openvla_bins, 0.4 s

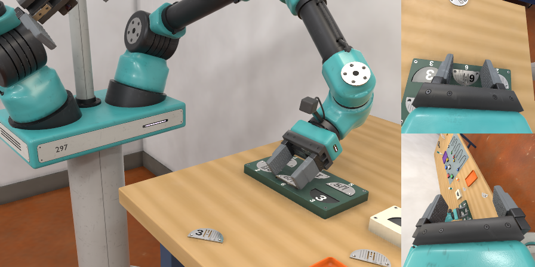R -186 -173 653, 58 67 -46, -75 66 2, 94. L 163 72 861, -69 69 -21, -55 -32 77, 57. Camera 428, 1 -93 -37

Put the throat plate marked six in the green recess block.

128 128 128 128 128 128 255 129 129 129 128 128 128 124
